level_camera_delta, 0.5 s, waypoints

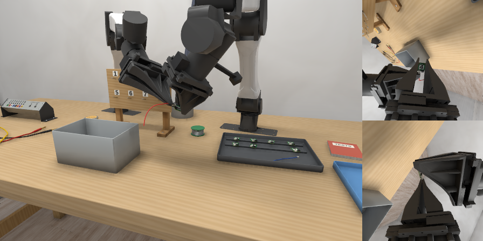R -29 110 510, 36 54 -76, 59 -76 -26, 2. L 7 129 523, -56 79 26, 30 48 -82, 17. Camera 1117, 0 29 96, 100 1 0

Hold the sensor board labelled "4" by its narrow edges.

R503500502500499501498 L501501499498502501490
